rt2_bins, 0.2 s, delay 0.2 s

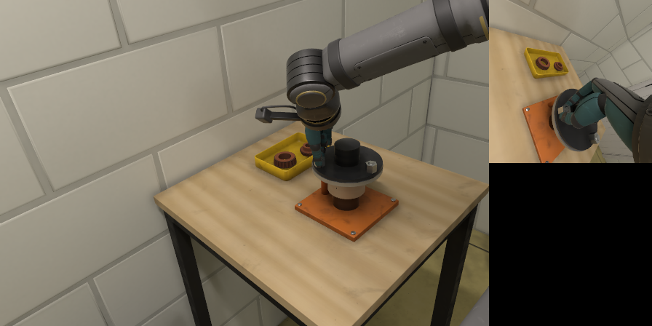R 474 85 127, 0 1 -100, 46 -89 -1, 4, tips 12 27 104, 13 51 106, 5 37 54. Base. Camera 67 562 504, 69 -52 -51, -65 -75 -12

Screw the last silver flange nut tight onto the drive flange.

0 128 127 128 128 127 126 255 127 120 131 126 137 132 128 129 127 128 128 128
